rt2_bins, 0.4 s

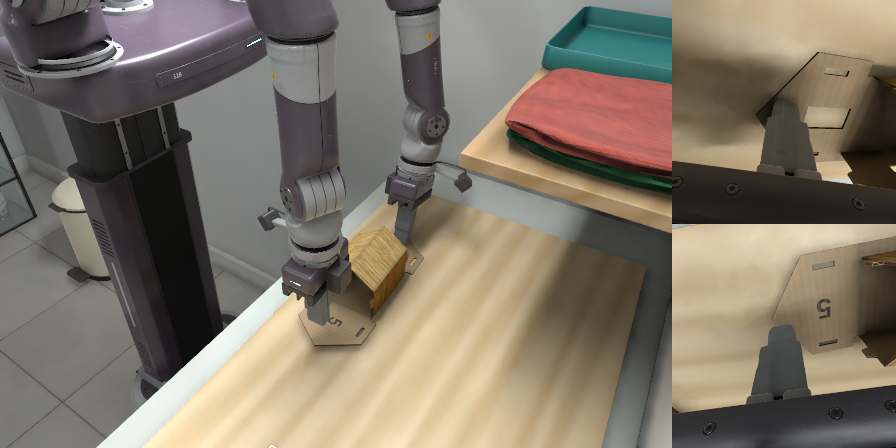R 420 -151 80, -1 3 -100, -3 100 3, 0. L 416 138 25, 1 -25 -97, 2 -97 25, 0. Base. Camera 715 -573 646, -42 67 -61, 85 53 0

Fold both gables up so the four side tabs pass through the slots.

0 127 176 138 130 128 128 255 128 128 128 128 128 128 254 128 128 128
